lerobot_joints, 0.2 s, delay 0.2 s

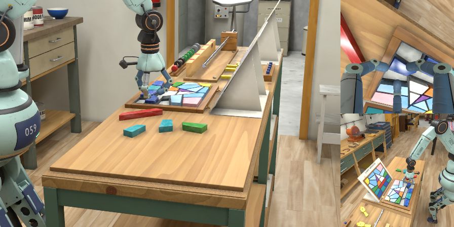R joints -32 30 111 -4 31 -53, 379 260 49, 1 4 -100, 4 100 4, 41, tips 0 -28 132, 25 14 132, -25 14 132. Torso joints 289. Base. Camera 855 -1368 519, -23 93 -30, 97 25 0
{"j1.pos": -32.3, "j2.pos": 30.3, "j3.pos": 111.4, "j4.pos": -3.8, "j5.pos": 30.5, "j6.pos": -52.6, "grip.pos": 29, "thumb_x.pos": 0.0, "thumb_y.pos": -27.9, "thumb_z.pos": 132.2, "index_x.pos": 25.1, "index_y.pos": 14.4, "index_z.pos": 132.5, "middle_x.pos": -24.6, "middle_y.pos": 14.3, "middle_z.pos": 132.3, "t1.pos": 288.7, "forward.pos": 0.0, "left.pos": 0.0, "turn_left.pos": 0.0}

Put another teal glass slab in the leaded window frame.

{"j1.pos": -30.6, "j2.pos": 29.2, "j3.pos": 112.9, "j4.pos": -3.3, "j5.pos": 30.0, "j6.pos": -53.9, "grip.pos": 30, "thumb_x.pos": 0.0, "thumb_y.pos": -30.1, "thumb_z.pos": 132.2, "index_x.pos": 25.0, "index_y.pos": 14.5, "index_z.pos": 132.3, "middle_x.pos": -25.2, "middle_y.pos": 14.5, "middle_z.pos": 132.2, "t1.pos": 288.7, "forward.pos": 0.0, "left.pos": 0.0, "turn_left.pos": 0.0}
